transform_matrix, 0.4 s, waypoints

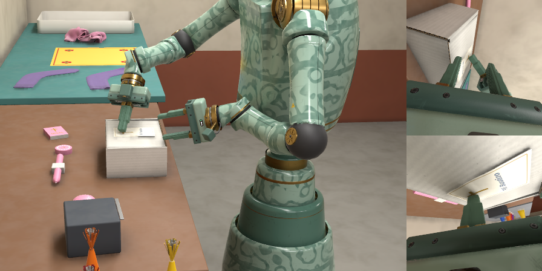R 482 -6 102, 24 60 -77, -93 37 0, 0. L 370 80 129, 92 -30 -24, 23 -8 97, 48. Base. Camera 525 1687 667, -15 -93 -33, -99 15 3
right matrix: -0.287 -0.927 0.240 0.482 -0.709 0.374 0.598 -0.006 -0.644 0.001 -0.765 0.102; gripper: 0.000
left matrix: 0.313 0.230 0.921 0.370 0.950 -0.082 -0.303 0.080 0.006 0.970 -0.244 0.129; gripper: 0.048
base: 0.000 0.000 0.000

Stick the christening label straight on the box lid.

right matrix: -0.288 -0.927 0.239 0.450 -0.710 0.375 0.596 -0.005 -0.643 0.002 -0.766 0.108
left matrix: 0.410 0.364 0.836 0.383 0.912 -0.171 -0.373 0.168 0.007 0.915 -0.402 0.150; gripper: 0.060
base: 0.000 -0.001 0.000
